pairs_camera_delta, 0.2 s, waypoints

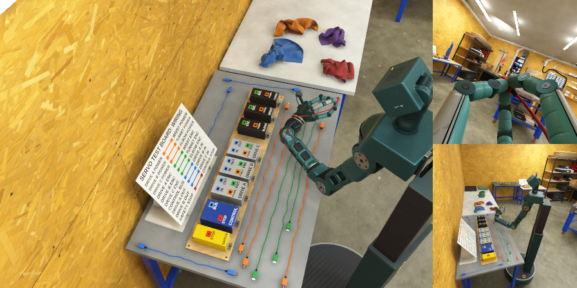R 492 -181 1687, 88 -39 -28, 16 79 -59, 4, tips 0 -4 147, 11 7 150, -12 7 150. Base. Camera 1556, -5 -62 -78

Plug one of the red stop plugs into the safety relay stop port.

position x=-2 y=+1 z=-7 rotation rx=+3.3 ry=-5.6 rz=+3.0 grip=-3 thumb thumb_x=+0 thumb_y=-1 thumb_z=+1 index index_x=-24 index_y=-7 index_z=-15 middle middle_x=+24 middle_y=-7 middle_z=-15 | base forward=+0 left=+0 turn_left=+0.0
